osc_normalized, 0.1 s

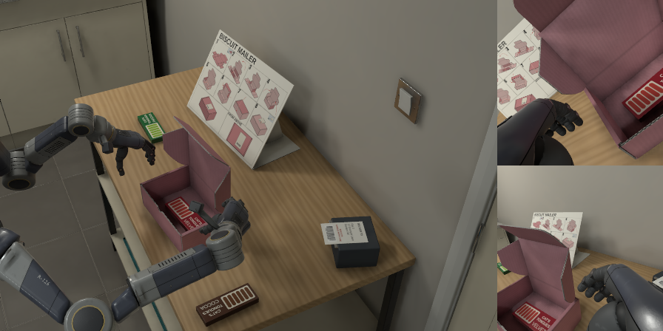R 604 -217 1022, -17 70 -70, 90 40 18, 72, tips 15 3 124, 21 91 125, 4 90 125, -13 91 122, -28 92 108. L 513 152 940, 5 0 -100, -100 -7 -5, 75, tips 15 -1 125, 21 -91 125, 4 -92 125, -12 -92 122, -27 -93 108. Base. Camera 216 -1198 2092, 33 68 -65, 90 -44 0

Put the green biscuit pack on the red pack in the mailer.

[0.000, 0.000, 0.000, 0.000, 0.000, 0.000, -0.51, 0.000, 0.000, 0.000, 0.000, 0.000, 0.000, 0.000, 0.000, 0.000, 0.000, 0.000, 0.000, 0.000, 0.000, 0.000, 0.027, 0.108, -0.009, 0.000, 0.000, 0.000, -0.57, 0.000, 0.000, 0.000, 0.000, 0.000, 0.000, 0.000, 0.000, 0.000, 0.000, 0.000, 0.000, 0.000, 0.000, 0.000, 0.000, 0.000, 0.000]
